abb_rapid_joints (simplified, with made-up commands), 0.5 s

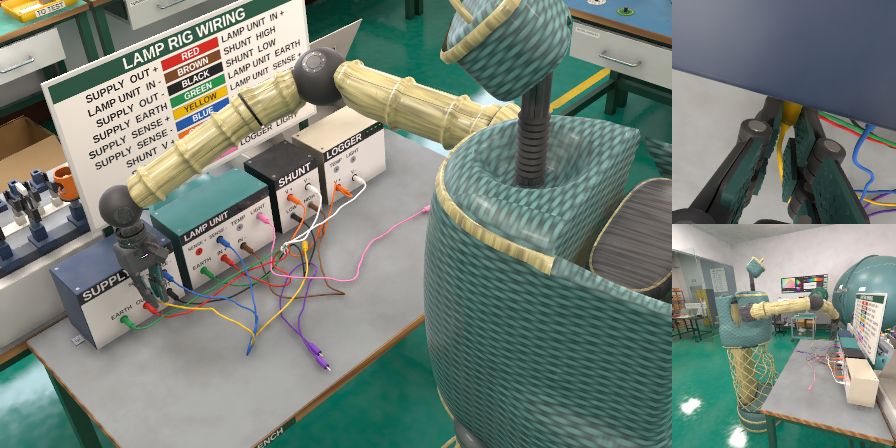R joints 99 2 60 68 -63 -69 68, 819 158 893, -12 1 -99, -20 -98 1, 13. Torso joints 695. Base. Camera -321 911 2064, 50 -61 -62, -81 -58 -8
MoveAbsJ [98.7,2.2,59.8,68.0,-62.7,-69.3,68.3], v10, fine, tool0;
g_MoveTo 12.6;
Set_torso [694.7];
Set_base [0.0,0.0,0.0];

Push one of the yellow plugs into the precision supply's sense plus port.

MoveAbsJ [97.6,1.2,59.9,63.3,-62.2,-70.6,65.1], v50, fine, tool0;
g_MoveTo 0.0;
